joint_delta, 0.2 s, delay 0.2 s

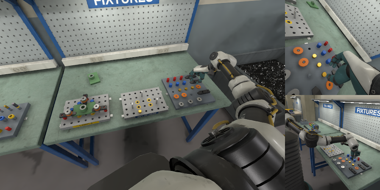R joints 13 65 61 88 -62 -45, 405 -659 962, 0 0 -100, 98 22 0, 27, tips 15 25 125, 24 68 125, 7 68 125, -10 40 66, -22 39 60. Torso joints 437. Base. Head -30 50. Camera 58 -46 1535, 56 -32 -77, -50 -87 0

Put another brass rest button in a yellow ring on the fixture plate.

R529469447471507479499t500499499i500500500m500501500r500500500l500500500 B500500500
